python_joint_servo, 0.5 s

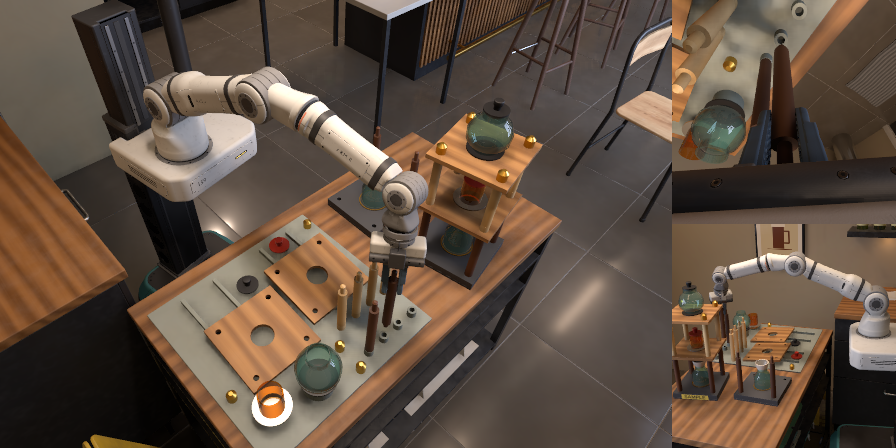R joints 2 61 45 -16 67 -116, 827 -77 224, 15 -26 -96, 87 50 0, 21. Torso joints 545. Camera 1094 -644 1082, -40 55 -73, 79 61 2
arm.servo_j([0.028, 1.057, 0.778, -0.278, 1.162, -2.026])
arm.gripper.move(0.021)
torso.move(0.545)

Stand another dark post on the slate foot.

arm.servo_j([-0.036, 0.862, 0.865, -0.275, 1.285, -1.993])
arm.gripper.move(0.000)
